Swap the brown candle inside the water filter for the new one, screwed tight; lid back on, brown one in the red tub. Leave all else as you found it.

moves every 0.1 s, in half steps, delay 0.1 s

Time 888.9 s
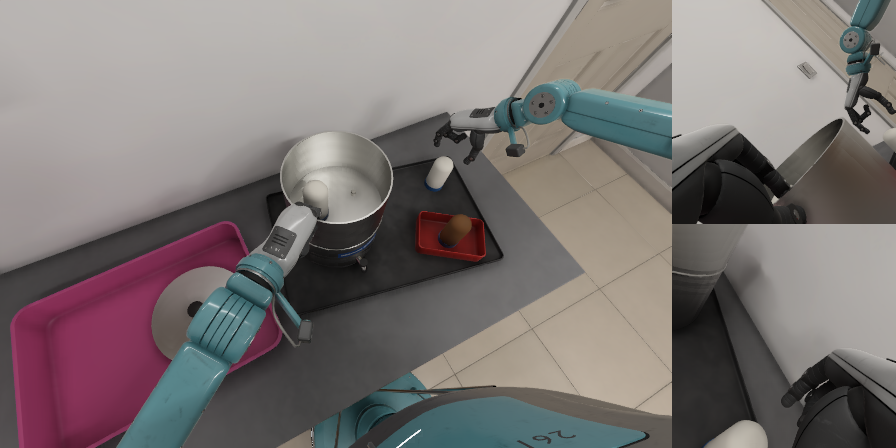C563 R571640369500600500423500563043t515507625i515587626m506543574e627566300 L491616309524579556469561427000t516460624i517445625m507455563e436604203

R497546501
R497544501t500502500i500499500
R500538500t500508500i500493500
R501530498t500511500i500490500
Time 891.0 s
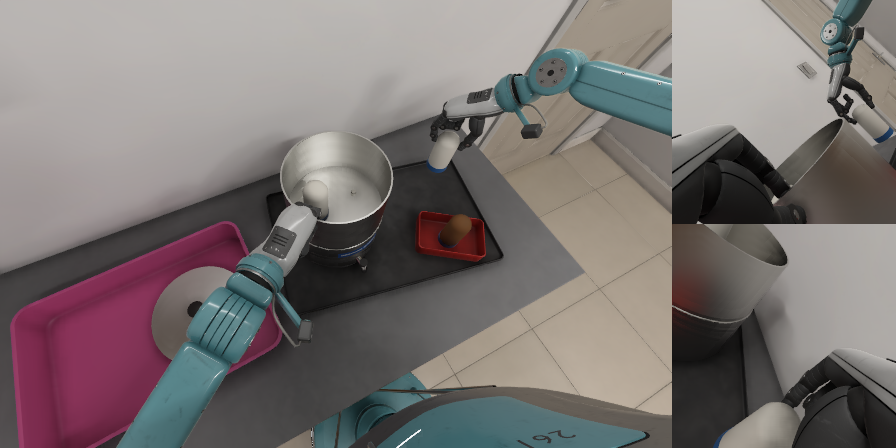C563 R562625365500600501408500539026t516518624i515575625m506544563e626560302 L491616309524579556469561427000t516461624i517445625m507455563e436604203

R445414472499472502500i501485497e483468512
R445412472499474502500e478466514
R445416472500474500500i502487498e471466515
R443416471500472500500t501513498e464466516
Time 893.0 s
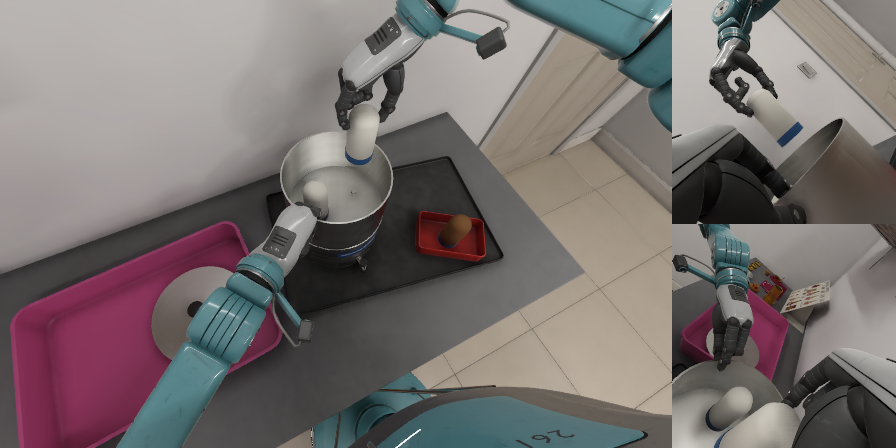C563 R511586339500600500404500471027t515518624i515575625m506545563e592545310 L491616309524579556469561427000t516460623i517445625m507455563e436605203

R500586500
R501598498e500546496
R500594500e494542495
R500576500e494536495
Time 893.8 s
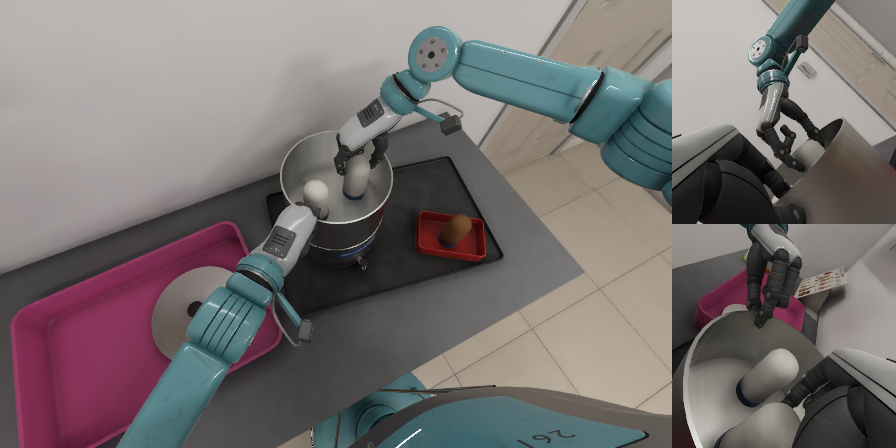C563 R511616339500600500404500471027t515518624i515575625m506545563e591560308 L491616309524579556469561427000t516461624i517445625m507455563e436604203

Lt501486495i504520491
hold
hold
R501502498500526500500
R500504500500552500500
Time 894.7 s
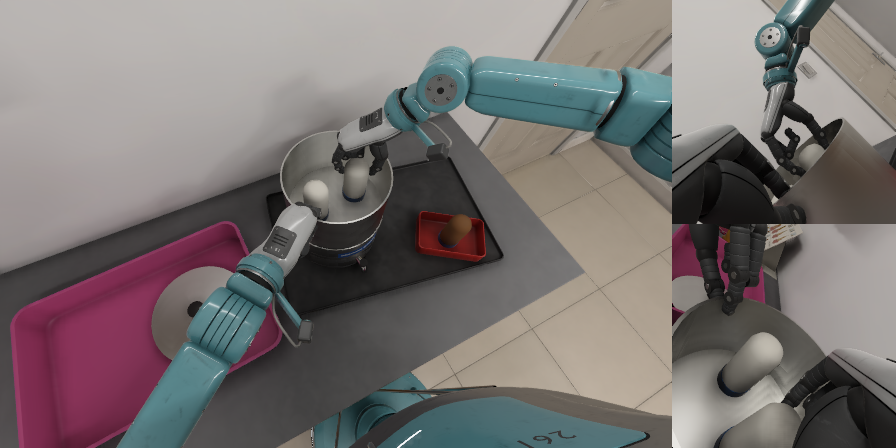C563 R511618339501600501401501515027t514518624i515575625m506545563e599557309 L491616309524579556469561427000t516461624i516445625m507455563e436604203

R501504498499580502500
R500504500500586500500
R500504500501598498500t503512498
R500504500501606498500
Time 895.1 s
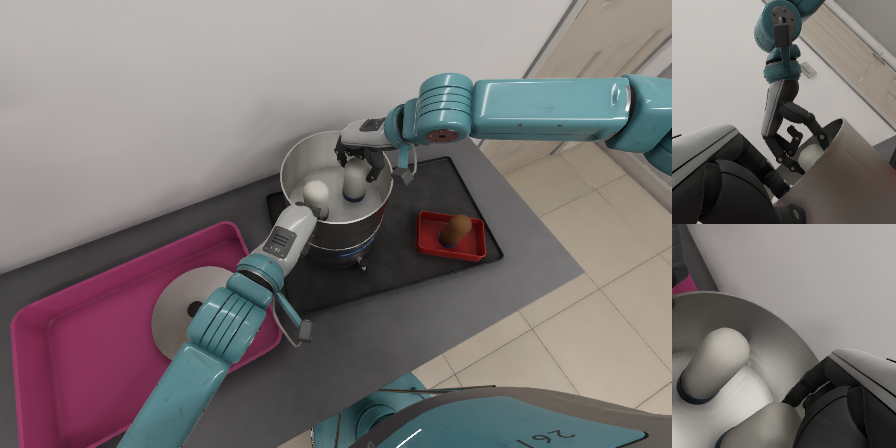C563 R511618339500600500425500566026t514519624i515576625m506545563e600558309 L492616309524579556469561427000t516461624i516445625m507455563e436605203

R500504500500610500500t503511498i501488498
R500504500500610500500e413518488
R500504500501610498500
R500504500501610498500
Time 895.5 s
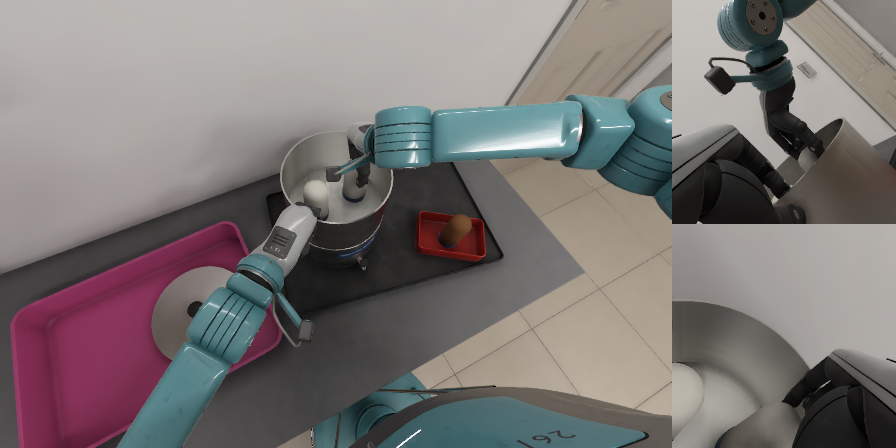C563 R511618339499600499492500600026t515519624i515576625m506545563e587562307 L492616309524579556469561427000t516461624i516446625m507455563e436605203

R500504500499610497500t502514498i501487498e393510464
R501504498499600497500i501486498e398492464
R501502498499584497500t502515498
R501502498501560498500t502514498
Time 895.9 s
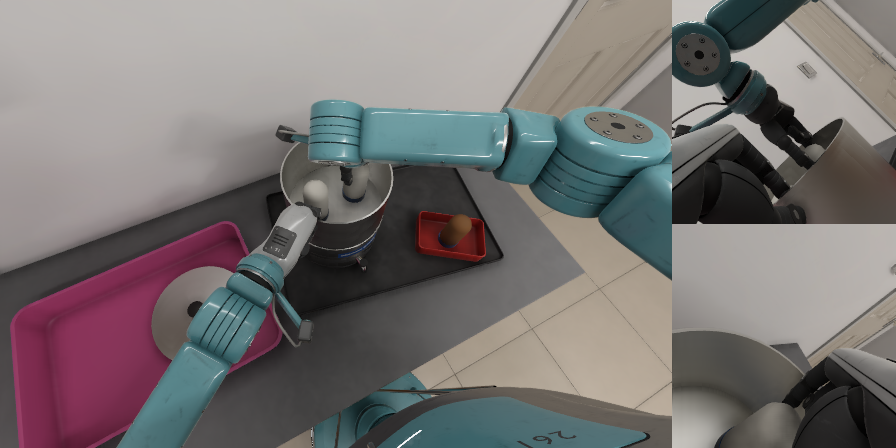C563 R511618339499600500563501577026t515518624i515575625m506545563e566563301 L491616309524579556469561427000t516461624i516445625m507455563e436604203

R501504498499530497500t502513498i502487498
R501504498498510499500t502512498i502488498
Rt501511498i501489498
hold
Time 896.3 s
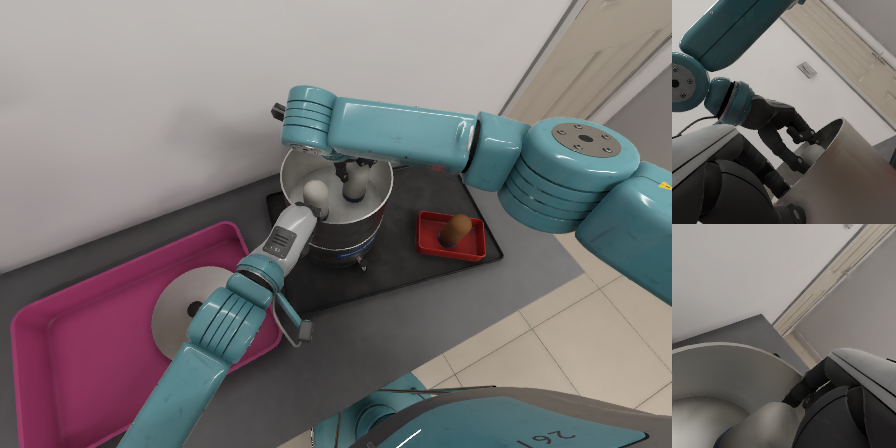C563 R511618339500600500582500557026t515518624i515575626m506545563e557562296 L491616309524579556469561427000t516461624i516445625m507455563e436605203

R500502500
R500498500t501513498i501487498e501490503
R500492500t502515498i502486498e500486504
Rt501515498e501490503
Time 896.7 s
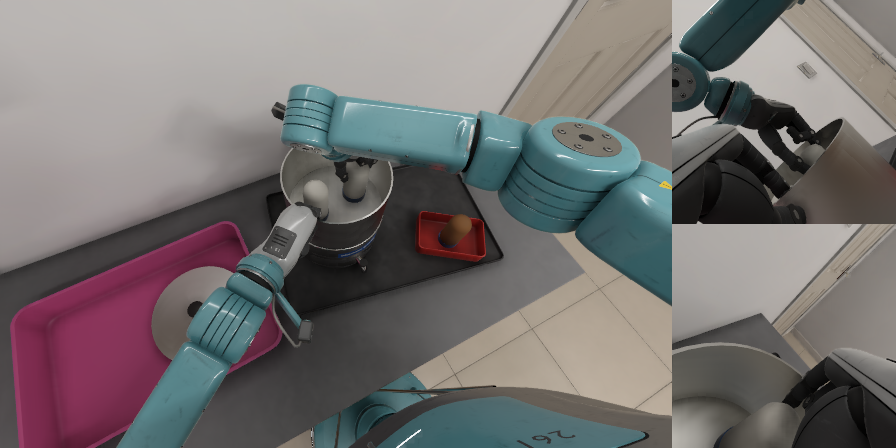C563 R511618339500600500582500557027t515518624i515575625m506545563e557562297 L491616309524579556469561427000t516461624i516445625m507455563e436605203

Rt501514498
R500494500t501512498i501488498
Rt500510498i500490498
Rt500509498i500491498
R500498500t500505499i500495499
R500504500500498500500t500501500i500499500
R498506499500486500500t500499500i500501500
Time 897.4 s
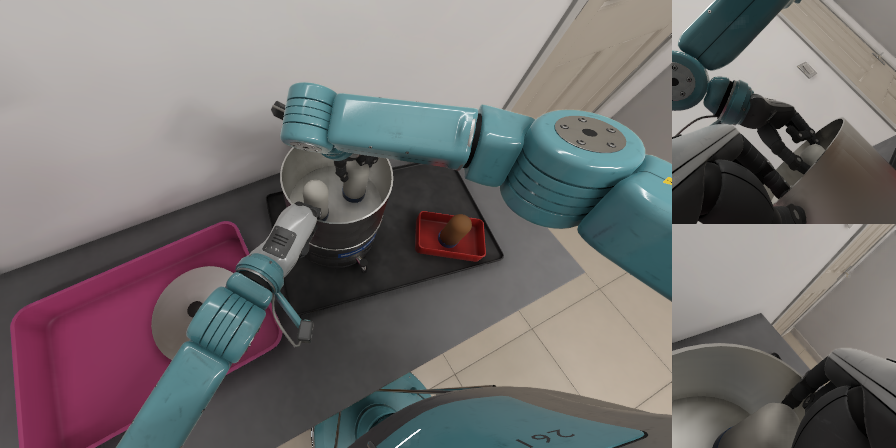C563 R511618339500600500582500557027t516518624i515576625m506545563e557561297 L491616309524579556469561427000t516461624i516446625m507455563e436605203

R500506500500462500500i501501500
R500504500500436500500t500498500i501502500
R500502500500412500500t500497500i501502500e589490541
R500500500500398500500t500495500i500505500m500499504
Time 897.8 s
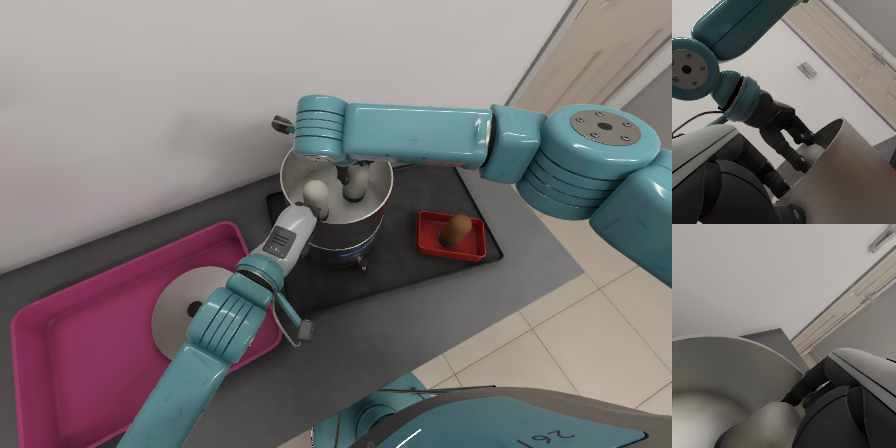C563 R511619339500600500565500576030t516516624i515578625m506545563e565561301 L491616309524579556469561427000t516461624i516446625m507455563e436605203

R501500498498394499500i500503500m500499506
R500500500497394501500t500498500m500500506e602480523
R500500500499392502500m500500506
R500500500499392502500m500500505
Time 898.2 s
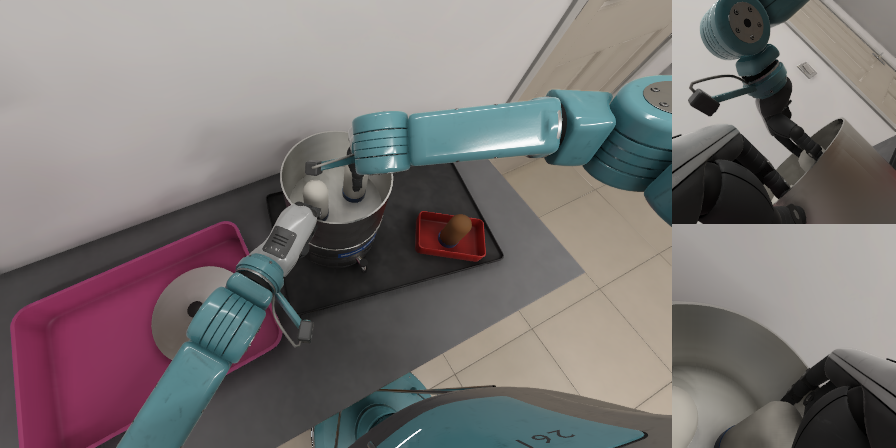C563 R511619339501600500495500600036t516512624i516581625m506544568e585558308 L491616309524579556469561427000t516461624i516446625m507455563e436605203

R500498500499392502500m500500504e568482505
R499498502497400501500e545474503
R499500502497414501500
R499498502499424502500e511488501
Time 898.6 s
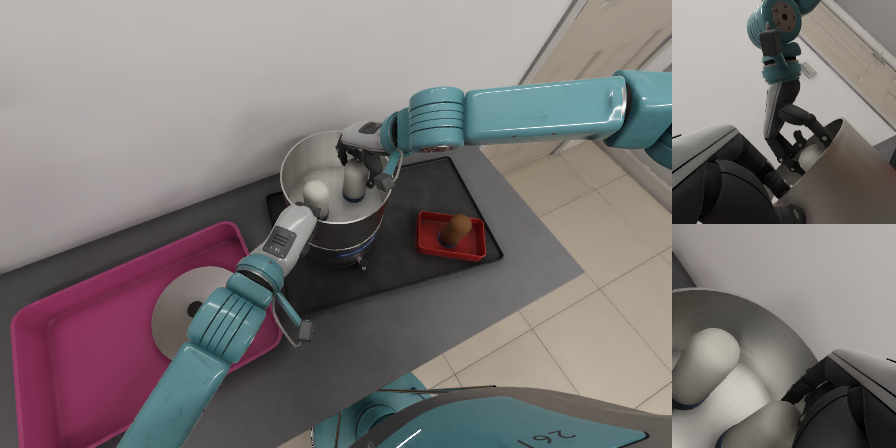C563 R512619339501600500427501568036t516512624i516581625m506544573e599554309 L491616309524579556469561427000t516461624i516446625m507455563e436604203

R501498503500428500500
R500498504502428501500
R497500501500428500500
R498500499500430500500t500505500i500495500e466546493
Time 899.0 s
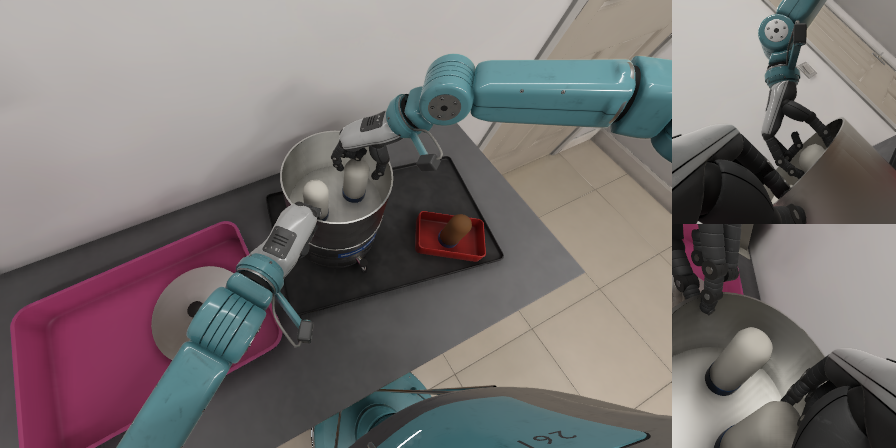C563 R512618339501600500402501521036t516512624i516581625m506544574e600554309 L491616309524579556469561427000t516461624i516446625m507455563e436604203

R498500499499430502500
R501502498499444502500i499495500
R498500499500470500500t499504500i499496500
Rt500506499i501493499
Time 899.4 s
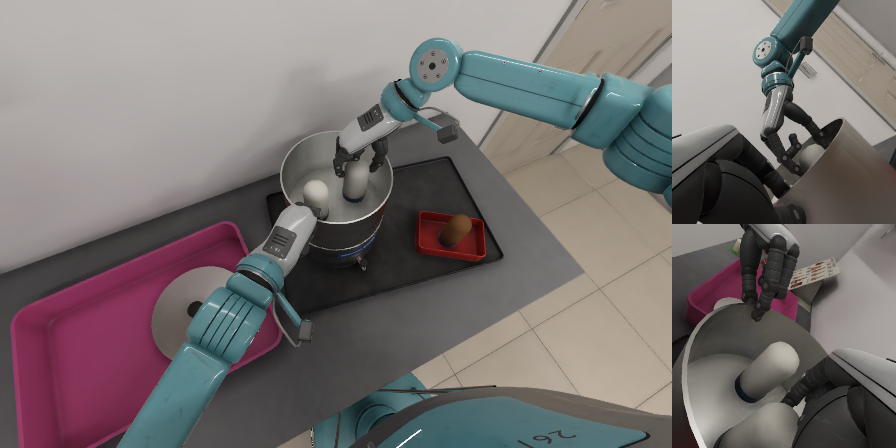C563 R511618339500600500403499475029t516516624i515577626m506544574e591561308 L491616309524579556469561427000t516461624i516446625m507455563e436604203

Rt501518497i502482497m500500497
Rt501526494i503474493
R500500500500504500500t501520496i502480495m500500497
R502500501500524500500t500519496i502482496m500500497
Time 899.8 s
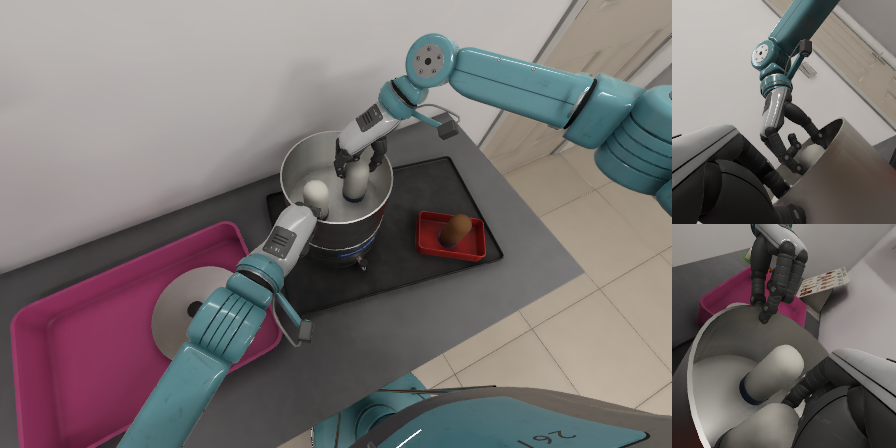C563 R511618339500600500404500471026t516518624i515574625m506544571e590561308 L491616309524579556469561427000t516461624i516446625m507455563e436604203

R501502503501548498500t501515497i502486497m500500497
R501502503503566499500t501512498i501489498m500500497e550476506
R502502501502572501500t501509499i501490499m500500497
R502502501499574502500i501491499m500500497
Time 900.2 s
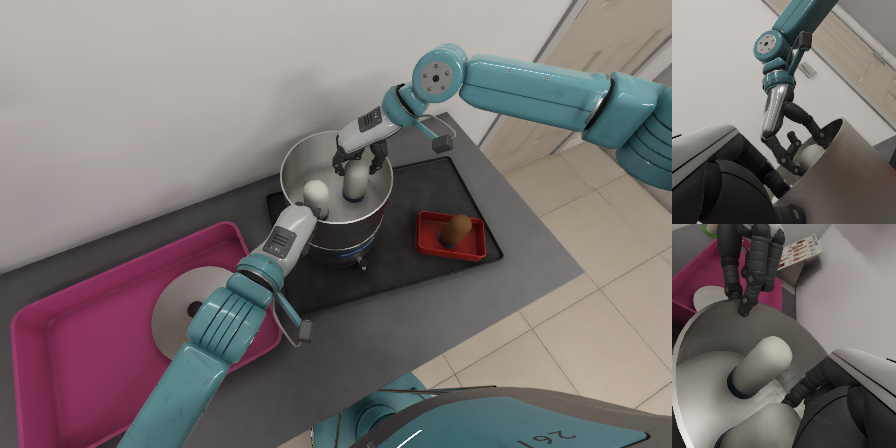C563 R511618339501600500400501500026t515518624i515575625m506544568e597559308 L491616309524579556469561427000t516461624i516445625m507455563e436604203

R502504501498574499500t501508499m500500497
R500504500498576499500i500491499m500500497e502494501
R500504500500580500500t501507499m500501498
R500502500500590500500
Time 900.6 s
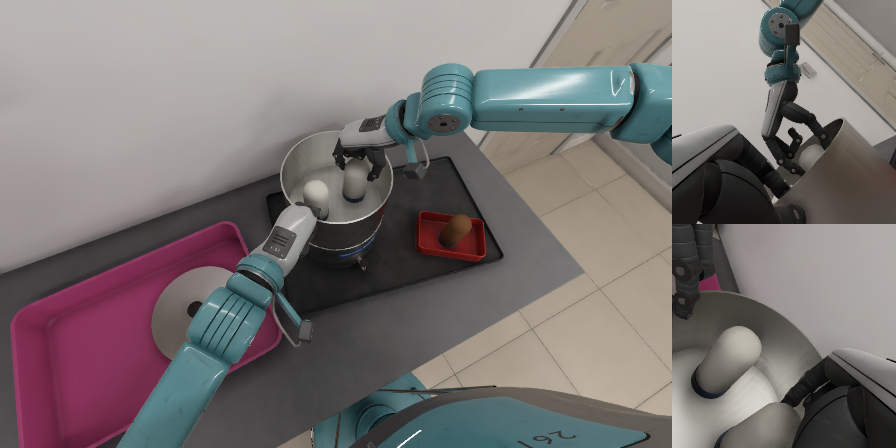C563 R511618339501600500414501551026t515518624i516575626m506544564e601555309 L491616309524579556469561427000t516461624i516445625m507455563e436604203

R500504500500602500500i501492499
R500504500500610500500t501506499e434516496
R500502500500610500500m500500501
R500502500501610498500
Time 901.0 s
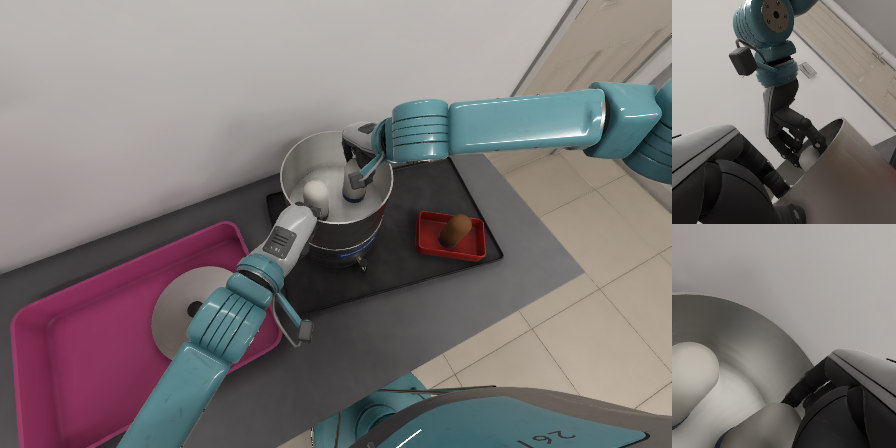C563 R511618339500600500467500594027t515518624i515575626m506545563e592558308 L491616309524579556469561427000t516461624i516446625m507455563e436604203

R500502500501610498500t501509499i500491498e396514476
R500502500500610500500t501510499i500490498
R500502500498604499500t502511499m500500499
R501502498498588499500t502512499i501490499
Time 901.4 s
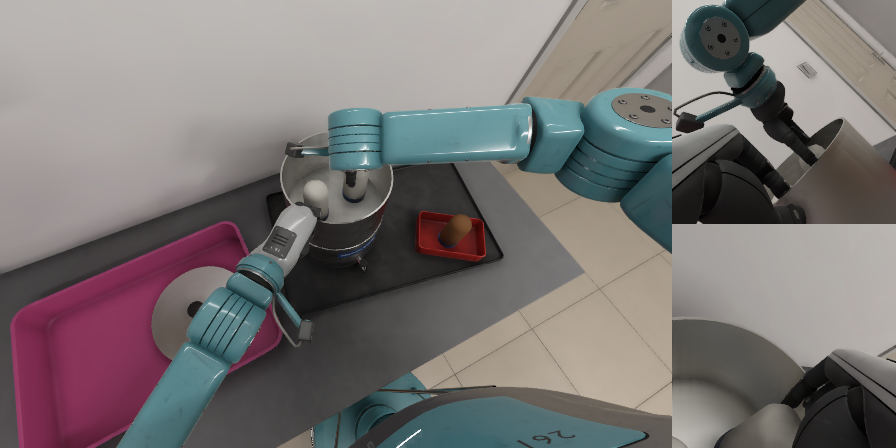C563 R511619340499600500544500590027t515517624i515574625m506545564e572561304 L491616309524579556469561427000t516461624i516446625m507455563e436605203

R499502497501566498500t502508499i501493499
R499502497501536498500t500502500i500498500m500500501
R501502498500506500500t500499500i500500499m500500501
R500502500500472500500t499498500i500501500
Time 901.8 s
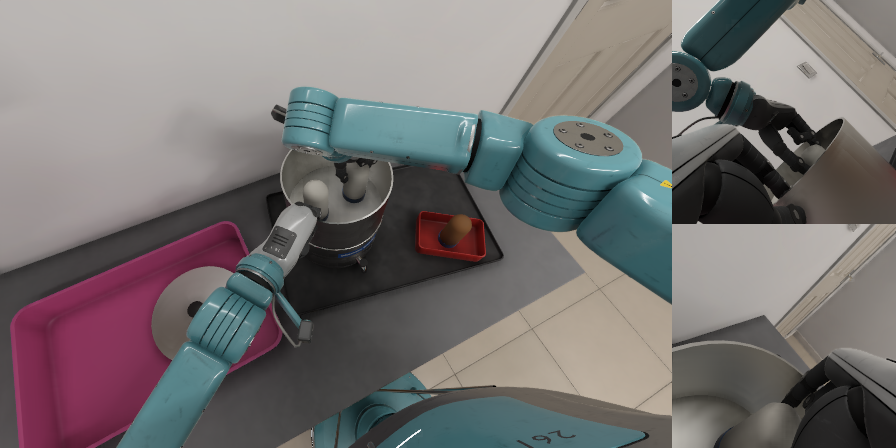C563 R511619339500600500582500558027t516518624i515576625m506545563e557562296 L491616309524579556469561427000t516461624i516446625m507455563e436604203

R499502502500442500500t499497500i500501500e560496532
R499500502500416500500t499497500i500501500
R500498500500402500500t500496500i500502500
R502500501500394500500e600484536
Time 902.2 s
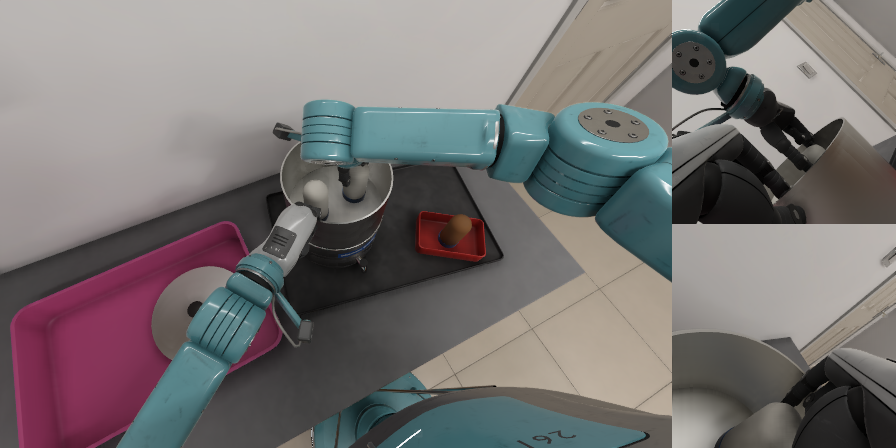C563 R511619339500600500555500583031t515515625i515578625m506545564e568562302 L491616309524579556469561427000t516461624i516446625m507455563e436604203

R502498501499394502500i500502500m500499503
R500498500497394501500m500499505
R500498500497392501500i500501500m500500506e587482512
R500500500499392502500i500501500m500500506
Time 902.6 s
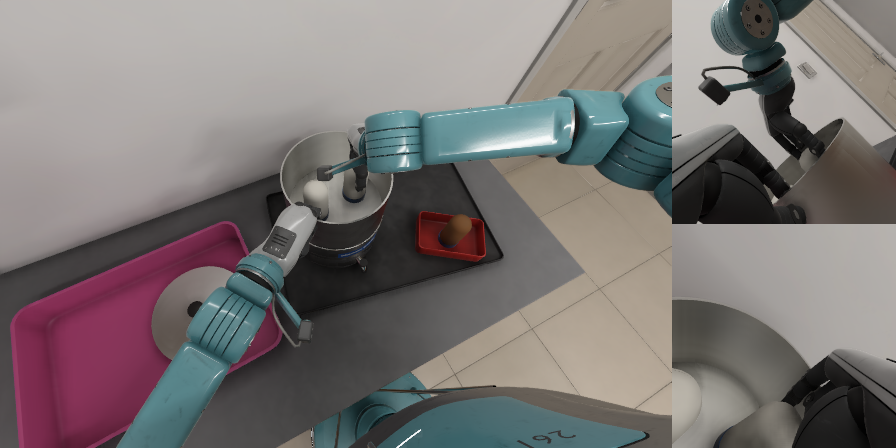C563 R511619339501600500482500598035t515512625i515580625m506544567e588559308 L491616309524579556469561427000t516461624i516446625m507455563e436604203

R500500500499396502500m500500505e556478504
R499498502499408502500
R498496504499420502500e513482501
R499498506499428502500t500504500i500496500m500500501
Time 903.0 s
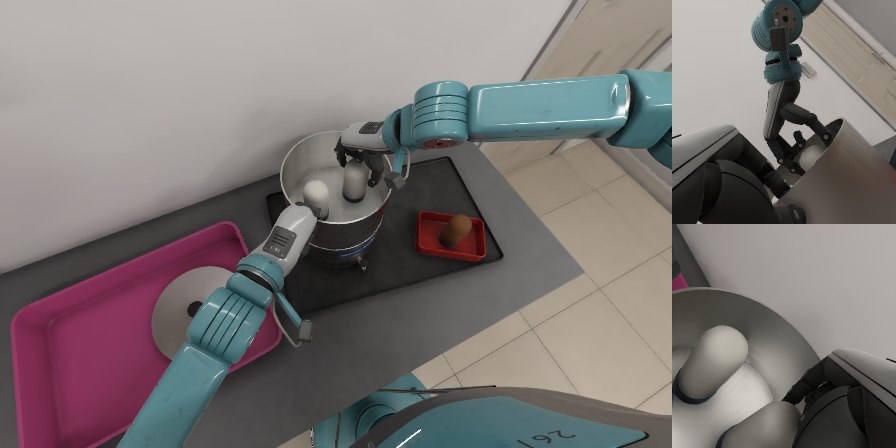C563 R512619338501600500420501560035t515512625i515581625m506544573e600555309 L491616309524579556469561427000t516461624i516446625m507455563e436605203

R498498504499432502500t500505500i500495500
R497500501499442502500t500505500i500495500
R498498499502464501500t500504500i500496500
Rt500504500i501495500
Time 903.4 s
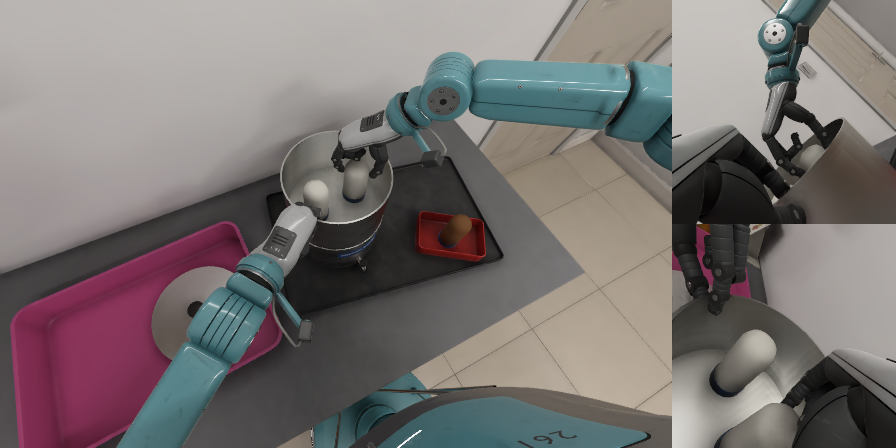C563 R511618339500600500401500516029t515516625i515577625m506544574e599556309 L491616309524579556469561427000t516461624i516446625m507455563e436604203

R500500500500498500500t500516497i502484497m500500497
Rt501526494i503475494
Rt501523495i503478495m500500497
R500502500500518500500t500517496i502482496m500500497
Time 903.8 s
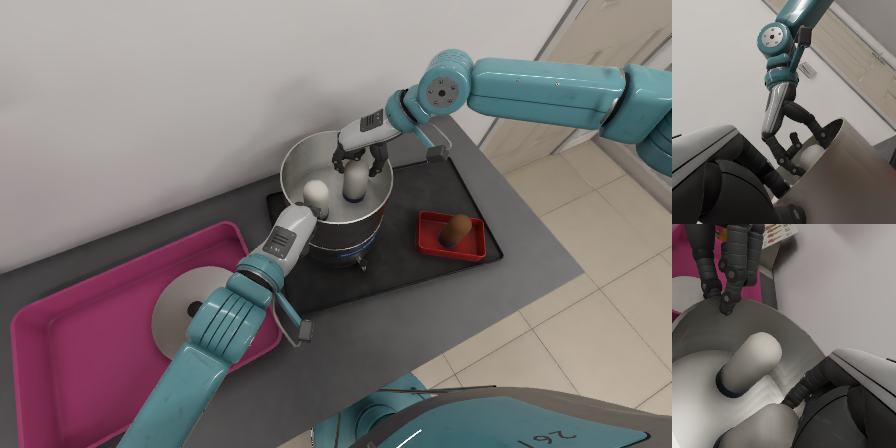C563 R511618339500600500401500510026t516518624i515575625m506544572e599557309 L491616309524579556469561427000t516461624i516446625m507455563e436604203

R500502500501544498500t500514497i502486497m500500497
R502502501501562498500t501511498i501489498m500500497
R502504501500572500500t502510499i501490499m500500497
R502504501498576499500m500500497
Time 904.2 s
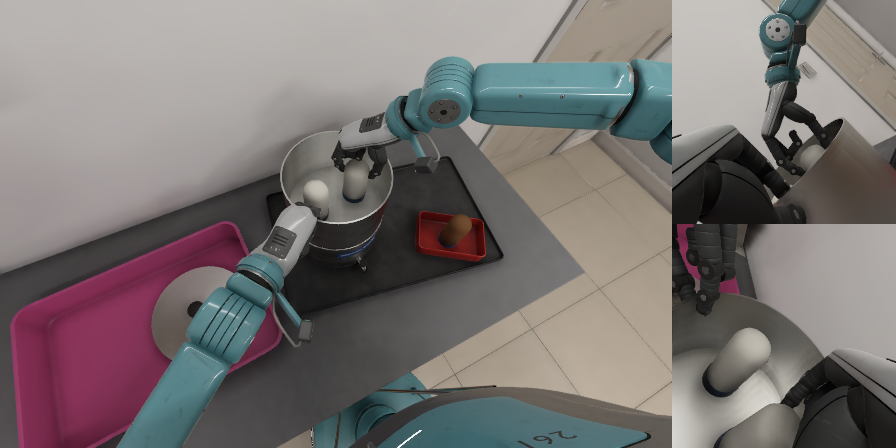C563 R511618339501600501407500536027t514518624i516575625m506544568e600553309 L491616309524579556469561427000t516461624i516445625m507455563e436604203

R500502500498586499500m500500497
R500504500500600500500t502509499i500489498m500500497
R500504500500608500500t502508499i500490499
R500502500500610500500i500491499m500501498
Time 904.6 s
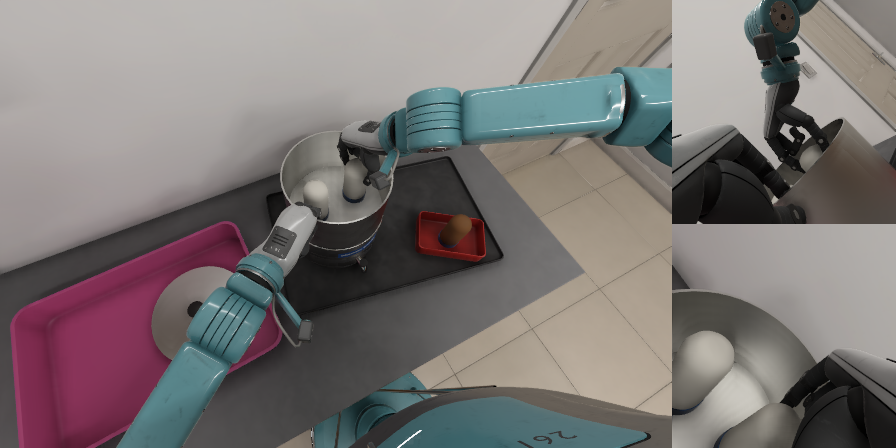C563 R511618339500600500445500583027t515518624i516576625m506544564e596554309 L491616309524579556469561427000t516461624i516446625m507455563e436604203

R500502500501610498500t502508499e409516486
R500504500501610498500t501507499i500492499
R500502500498610499500i500493499
R501502498498608499500i501494499
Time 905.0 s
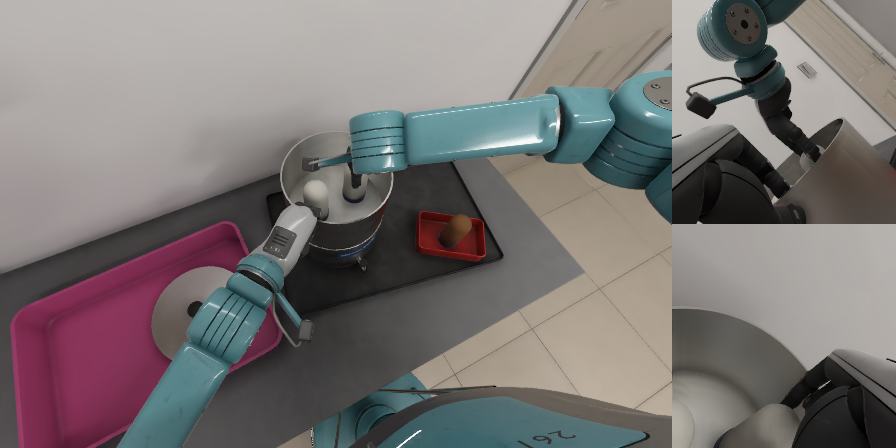C563 R511619339500600500520500598028t515517624i515575625m506545563e579558306 L491616309524579556469561427000t516461624i516445625m507455563e436605203

R501502498501594498500t502507499i501495499e407508459
R499502497501574498500t502506499
R501502498500544500500t501502500i500498500
R500502500500514500500t500499500i500499500
